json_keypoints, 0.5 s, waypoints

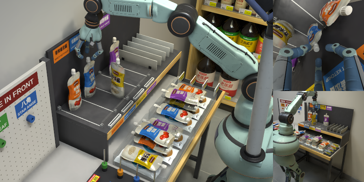R 684 123 380, 18 2 -98, 98 9 18, 41, tips 0 -28 147, 24 14 146, -25 14 147. Base. Camera -100 1261 1214, 34 -72 -60, -89 -46 4
{"arm": {"points": [663.2, 121.0, 498.3, 654.5, 120.0, 374.8, 714.0, 125.6, 385.5], "thumb": [0.0, -28.4, 146.5], "index": [24.2, 14.3, 146.2], "middle": [-24.6, 14.4, 146.5]}, "base": [0.0, 0.0, 0.000]}

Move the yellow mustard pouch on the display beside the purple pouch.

{"arm": {"points": [561.0, 117.3, 508.4, 551.7, 118.4, 384.9, 611.2, 111.2, 395.4], "thumb": [0.0, -28.3, 146.5], "index": [24.2, 14.4, 146.3], "middle": [-24.5, 14.4, 146.5]}, "base": [0.0, -0.1, 0.000]}
